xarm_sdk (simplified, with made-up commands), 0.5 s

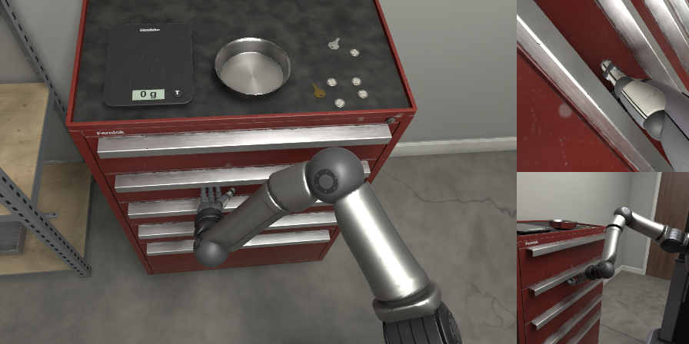R 374 -560 787, 0 -97 25, 0 -25 -97, 0, tips 54 81 67, 19 68 88, 4 71 93, -11 66 89. Camera 380 -87 1630, -11 -48 -87, -99 10 7
arm.set_servo_cartesian([374.1, -560.2, 786.9, -75.8, -0.1, 180.0])
arm.set_gripper_position(0)
arm.move_thumb(54.2, 80.5, 67.0)
arm.move_index(19.2, 67.6, 88.0)
arm.move_middle(3.8, 70.6, 92.9)
arm.move_ring(-11.2, 65.7, 89.0)

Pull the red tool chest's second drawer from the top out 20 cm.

arm.set_servo_cartesian([374.2, -549.2, 795.6, -75.7, -0.1, 179.9])
arm.move_thumb(54.1, 80.4, 66.7)
arm.move_index(19.3, 68.1, 88.7)
arm.move_middle(3.7, 70.6, 92.9)
arm.move_ring(-11.2, 65.6, 89.0)
